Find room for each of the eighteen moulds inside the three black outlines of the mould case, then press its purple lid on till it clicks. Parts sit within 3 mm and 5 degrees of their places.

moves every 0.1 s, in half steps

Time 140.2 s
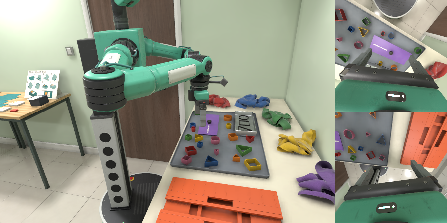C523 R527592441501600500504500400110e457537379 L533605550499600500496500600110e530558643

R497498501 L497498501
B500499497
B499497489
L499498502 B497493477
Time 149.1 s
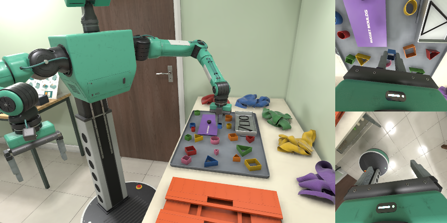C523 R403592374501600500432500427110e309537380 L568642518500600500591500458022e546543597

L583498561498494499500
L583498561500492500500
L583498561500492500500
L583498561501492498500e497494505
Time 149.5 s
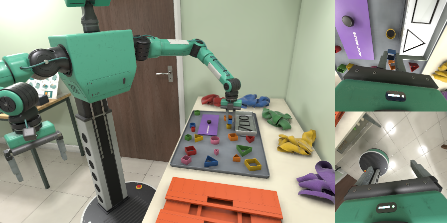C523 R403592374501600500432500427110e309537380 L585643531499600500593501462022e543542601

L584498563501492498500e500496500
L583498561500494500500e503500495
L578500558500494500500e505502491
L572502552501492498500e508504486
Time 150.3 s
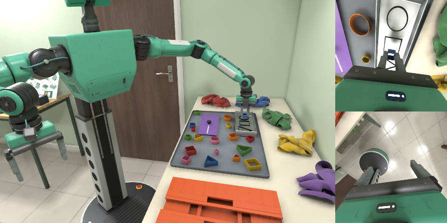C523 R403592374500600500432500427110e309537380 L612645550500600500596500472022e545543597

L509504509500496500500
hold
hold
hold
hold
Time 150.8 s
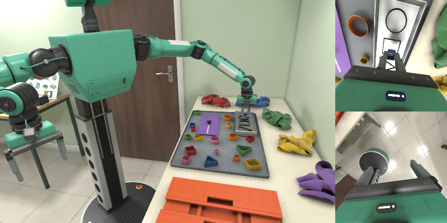C523 R403592374500600500432500427110e309537380 L612646551500600500596500473022e545544597

L499506502500502500500
L498516504
L496528503
L499534502
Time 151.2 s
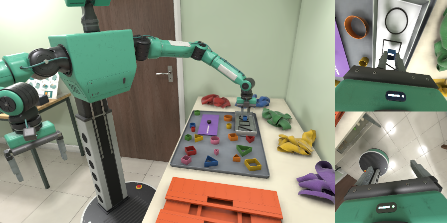C523 R403592374500600500432500427110e310537380 L612650551500600500596500472022e546546595

L499534502
L498528499
L497516501
L497506501
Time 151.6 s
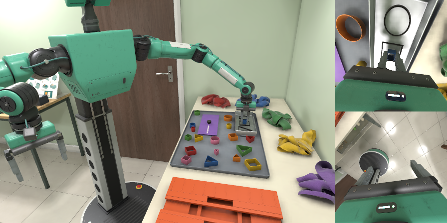C523 R403592374500600500432500427110e309537380 L612656551499600500596501472022e547549593

hold
L498498499
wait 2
L499498502500500500510
hold
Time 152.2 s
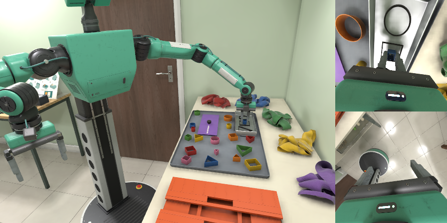C523 R403592374500600500432500427110e309537380 L612656551500600500596500472026e547549593

hold
L498498499
L498494499
L497476501
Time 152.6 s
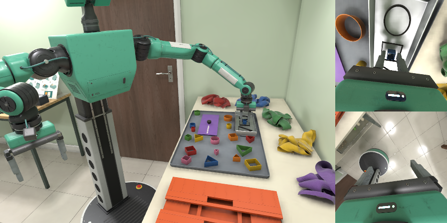C523 R403592374500600500432500427110e309537380 L612655551499600500596501472032e547549593

L494458499
L473454492500504500500
L449464481500508500509
L424478473500512500500
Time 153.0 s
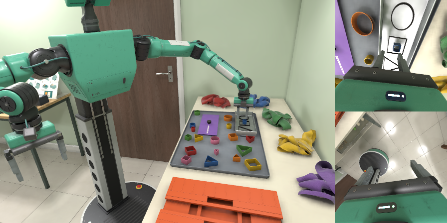C523 R403592374500600500432500427110e309537380 L605648548500600500595500468041e544544598

L409492467500514500500
L402498463500514500500e487482525
L400498462500514500500e491486518
L401498460499514502500e493490512
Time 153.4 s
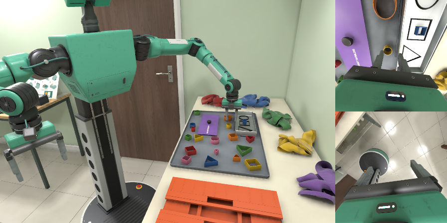C523 R403592374500600500432500427110e310537380 L585647540501600500591500459041e541541604

L399500464499512502500
L402500463499512502500
L401498465500514500500
L402498463500514500500
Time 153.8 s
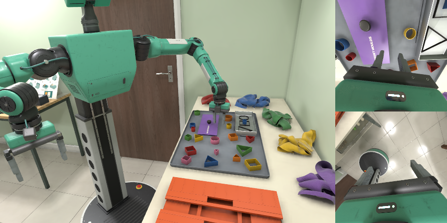C523 R403592374500600500432500427110e310537380 L565647532501600500587499450041e540540606

L402500463500514500500
L402500463499514502500
L402498463499514502500
L400498462500514500500
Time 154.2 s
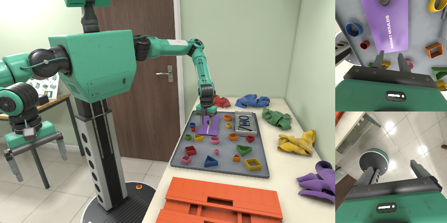C523 R403592374500600500432500427110e310537380 L545647524500600500581500442041e541542604

L402500463500514500500
L407502466501512503500
L417504469501512503500e519524460
L430508474500514500500e517524459
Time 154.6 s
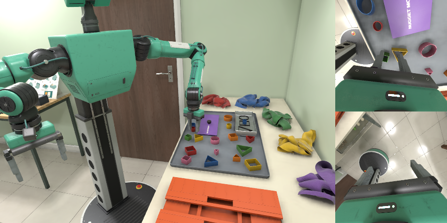C523 R403592374500600500432500427110e310537380 L526648517500600500575500434041e544547598

L443512479498514499500e514522465
L459514487500512500500
L474510493500508500500
L486506497
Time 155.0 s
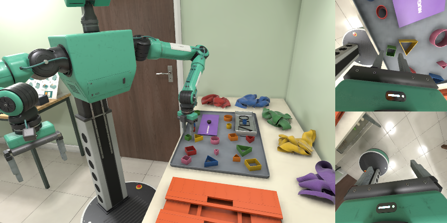C523 R403592374500600500432500427110e310537380 L519650514500600500570500429041e547551592

L496502500500502500500
hold
hold
L502516501
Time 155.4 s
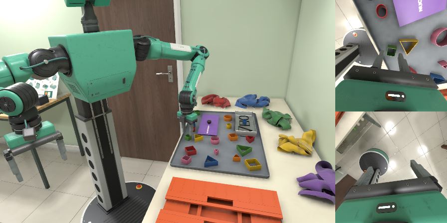C523 R403592374501600500432500427110e310537380 L519651514500600500570500429041e547552591

L503534504500502500500
L501532503
L499520502
hold
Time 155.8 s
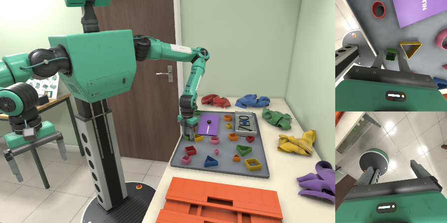C523 R403592374500600500432500427110e310537380 L519657514500600500569500428041e547555589

hold
L499498502
L499500502500500500485
hold
hold
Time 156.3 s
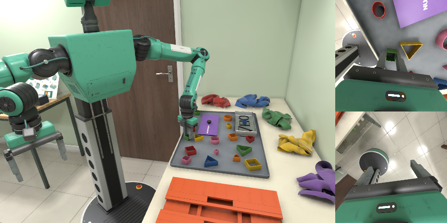C523 R403592374500600500432500427110e310537380 L519657514500600500569500428028e547555589

hold
L499482502
L499452502
L509434505498498499500
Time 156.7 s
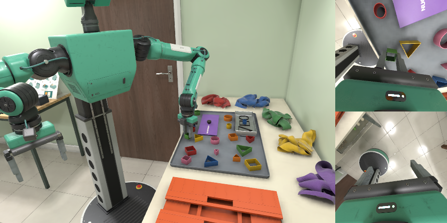C523 R403592374500600500432500427110e310537380 L519653514500600500569500428029e547553591

L526438512500494500500
L551456523500490500500
L576478532500488500500
L593494539500486500500
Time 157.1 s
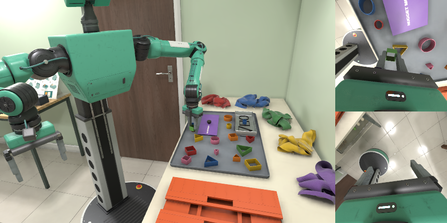C523 R403592374501600500432500427110e310537380 L529643518500600500574500432029e544545599

L599498540500486500500
L599498540500486500500
L596498540500486500500
L596498540498486499500
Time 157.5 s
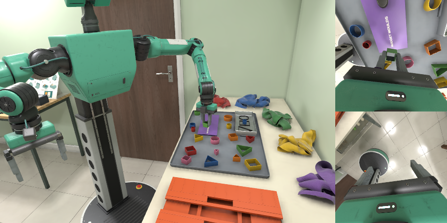C523 R403592374501600500432500427110e310537380 L550643526499600500580501440029e540541606

L596500540498486499500
L597500539500486500500
L595498538501486498500
L597498539501486498500e507496492
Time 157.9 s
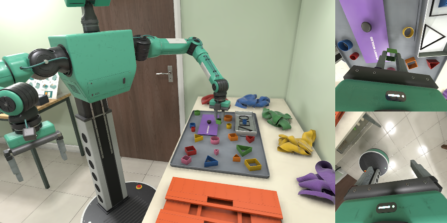C523 R403592374501600500432500427110e310537380 L570643534499600500586501449029e539539607

L597498539501486498500e508498489
L597498539500486500500e510502485
L596498540500486500500e513508480
L595498540499486497500e514508478
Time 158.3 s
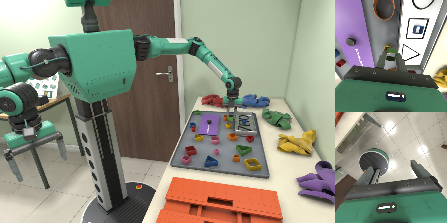C523 R403592374500600500432500427110e310537380 L591643543499600500591501458029e541540605

L589500537499486497500e517510473
L576504532501486498500
L561510526501486498500
L544514519501488498500
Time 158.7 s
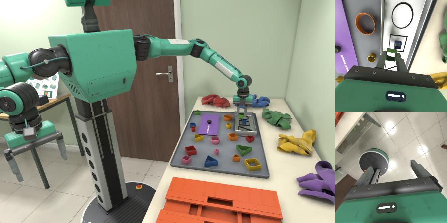C523 R403592374500600500432500427110e310537380 L608645549500600500595500467029e544542599

L531512514500490500500
L517506507500494500500
hold
hold
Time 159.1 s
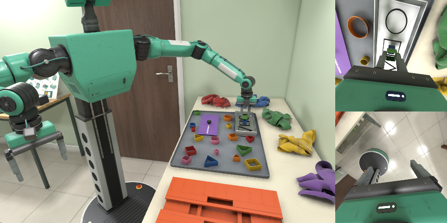C523 R403592374500600500432500427110e309537380 L612647551499600500596501472029e546544596

hold
L499498502
L499500502
L498504499500498500500
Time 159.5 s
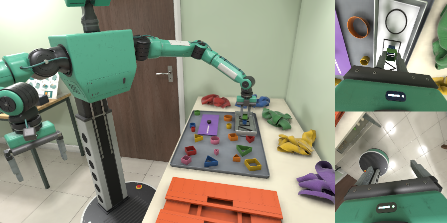C523 R403592374500600500432500427110e309537380 L612647551500600500596500472029e546544596

L498506499
L498508499
L499510502
L499514502
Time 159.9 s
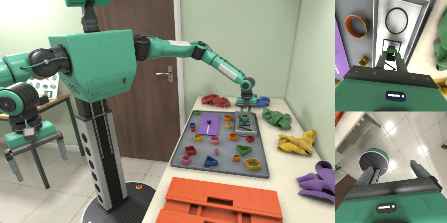C523 R403592374500600500432500427110e309537380 L612649551499600500596501473029e546545595

L497518501
L498520499
L498520499
L499518502
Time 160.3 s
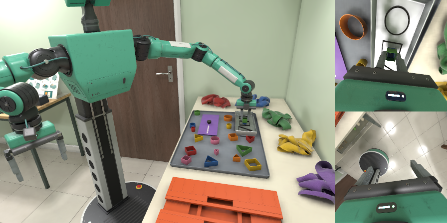C523 R403592374500600500432500427110e309537380 L612654551499600500596501473029e547547593

L499512502
L497506501
L497502501
hold
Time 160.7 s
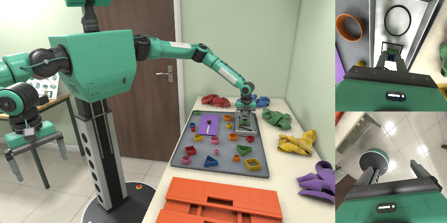C523 R403592374500600500432500427110e309537380 L612656551499600500596501473029e547548592

hold
L498498499500500500509
hold
hold
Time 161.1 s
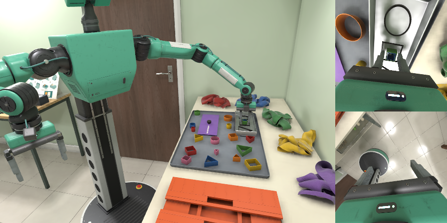C523 R403592374500600500432500427110e309537380 L612656551499600500596501473038e547549592

hold
L499494502
L499476502
L494458499
L477454483500502500500
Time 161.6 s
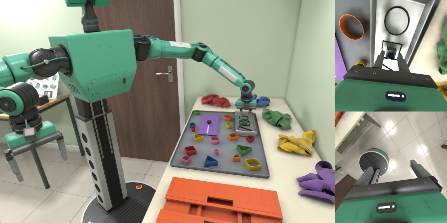C523 R403592374500600500432500427110e309537380 L612652551499600500596501473038e546547594

L457464466500504500509
L438478446500508500500
L427490438500510500500e500488504
L422498431500510500500e501492498
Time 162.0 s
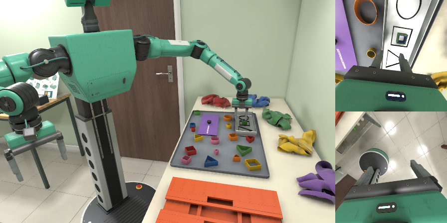C523 R403592374500600500432500427110e309537380 L601647541500600500595500468047e545543598

L420498430500508500500e504498493
L417498430500508500500e507502488
L419498431500508500500
L419498431499510502500
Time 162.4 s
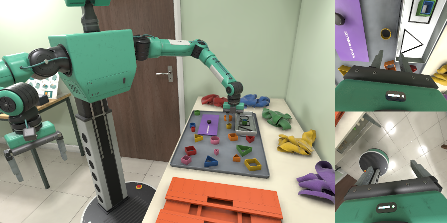C523 R403592374500600500432500427110e310537380 L584647526501600500593500462047e546543596

L420500430499510502500
L421500432500510500500
L421498432500508500500
L421498432500508500500e518510458
